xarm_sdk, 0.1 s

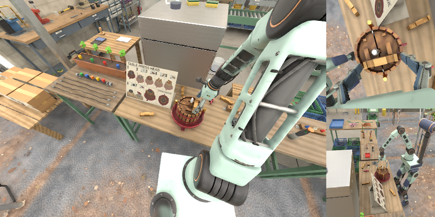R 449 -14 962, 5 23 -97, 98 -22 0, 128. Base. Camera -9 145 1540, 56 8 -82, 14 -99 0
arm.set_servo_cartesian([448.8, -13.6, 961.8, 179.9, -13.5, 77.3])
arm.set_gripper_position(789)
base.move(0.0, 0.0, 0.0)

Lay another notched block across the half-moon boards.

arm.set_servo_cartesian([471.2, -22.6, 983.8, 179.9, -13.5, 78.3])
arm.set_gripper_position(807)
base.move(-0.2, -0.1, 0.0)
